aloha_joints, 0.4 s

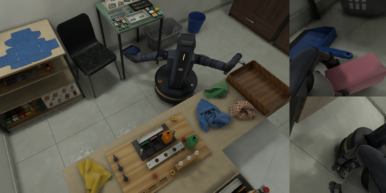R joints 59 141 -75 109 120 -113 -166, 31 -558 417, 1 0 -100, -71 70 0, 20, tips 14 29 124, 23 65 125, 6 64 125, -10 40 66, -21 39 60. L joints 3 66 -23 52 133 -45 -51, 428 593 78, 3 -40 -92, -100 -8 0, 44, tips 15 -16 124, 23 -75 125, 6 -75 125, -10 -43 56, -22 -41 51. Torso joints 45. Base. Camera -1512 202 2056, 55 7 -83, 14 -99 1
[0.051, 1.153, -0.401, 0.904, 2.326, -0.784, -0.892, 0.45, 0.015, -0.016, 0.124, 0.023, -0.075, 0.125, 0.006, -0.075, 0.125, -0.010, -0.043, 0.056, -0.022, -0.041, 0.051, 1.027, 2.459, -1.317, 1.904, 2.092, -1.965, -2.891, 0.21, 0.014, 0.029, 0.124, 0.023, 0.065, 0.125, 0.006, 0.064, 0.125, -0.010, 0.040, 0.066, -0.021, 0.039, 0.060, 0.045, 0.000, 0.000, 0.000]

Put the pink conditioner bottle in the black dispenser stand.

[0.060, 1.162, -0.429, 0.903, 2.356, -0.779, -0.903, 0.30, 0.019, -0.056, 0.111, 0.022, -0.055, 0.120, 0.006, -0.055, 0.118, -0.010, -0.043, 0.056, -0.021, -0.041, 0.051, 1.029, 2.458, -1.320, 1.904, 2.091, -1.964, -2.890, 0.21, 0.014, 0.029, 0.124, 0.023, 0.065, 0.125, 0.006, 0.064, 0.125, -0.010, 0.040, 0.066, -0.021, 0.039, 0.060, 0.051, 0.000, 0.000, 0.000]
